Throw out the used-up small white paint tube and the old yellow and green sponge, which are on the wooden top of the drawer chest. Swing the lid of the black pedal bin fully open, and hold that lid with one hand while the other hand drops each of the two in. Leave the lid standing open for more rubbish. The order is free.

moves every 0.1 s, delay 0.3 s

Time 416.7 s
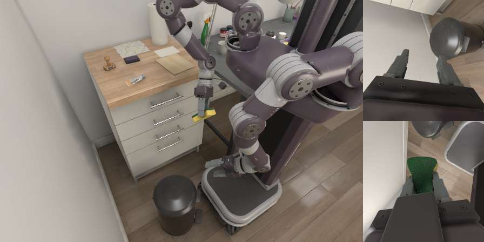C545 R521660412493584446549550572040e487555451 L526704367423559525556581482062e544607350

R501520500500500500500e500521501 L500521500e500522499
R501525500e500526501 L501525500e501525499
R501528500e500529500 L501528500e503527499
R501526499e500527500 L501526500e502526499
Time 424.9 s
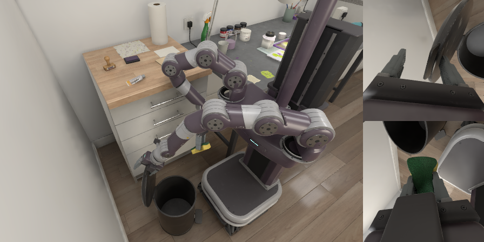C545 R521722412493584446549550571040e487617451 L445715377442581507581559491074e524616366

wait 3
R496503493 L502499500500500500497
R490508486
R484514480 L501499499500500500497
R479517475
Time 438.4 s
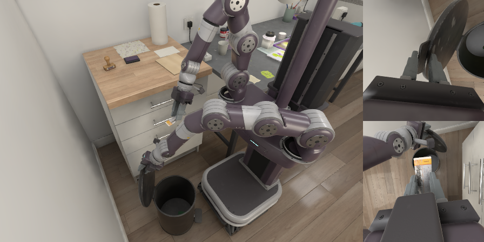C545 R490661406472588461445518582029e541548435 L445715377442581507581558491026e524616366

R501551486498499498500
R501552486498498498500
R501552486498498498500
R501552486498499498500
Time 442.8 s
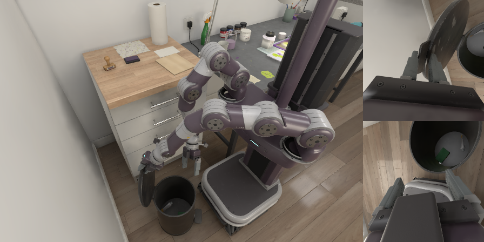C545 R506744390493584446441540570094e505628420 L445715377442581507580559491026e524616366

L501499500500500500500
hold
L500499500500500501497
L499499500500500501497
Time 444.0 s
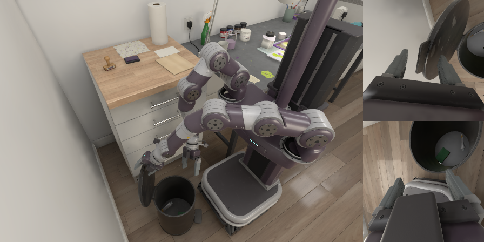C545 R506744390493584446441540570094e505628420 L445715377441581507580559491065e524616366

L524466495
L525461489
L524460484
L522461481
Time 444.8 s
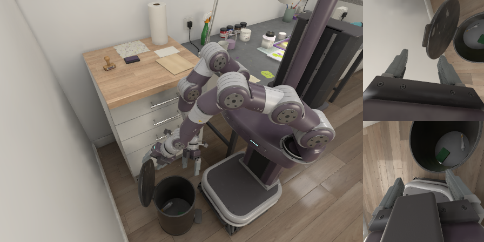C545 R506745390493584446441540570094e505628420 L460690369441580507580560491065e533588362

hold
hold
L501499500
hold
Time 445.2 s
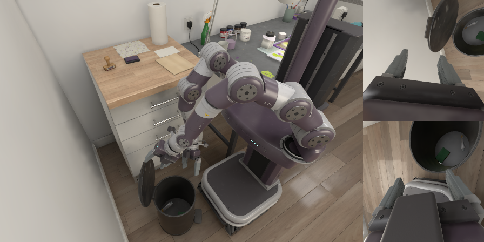C545 R506744390493584446441540570094e505628420 L464682365441581507580559491065e538579358

hold
hold
hold
hold
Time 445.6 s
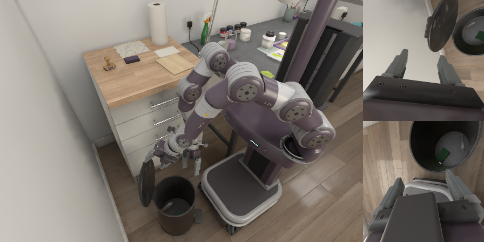C545 R506744390493584446441540570094e505628420 L464682364441581507580559491065e538579358

hold
hold
hold
hold
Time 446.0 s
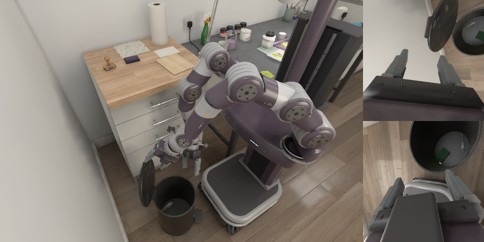C545 R506744390493584446441540570094e505628420 L464682364441581507580559491065e538579358

done
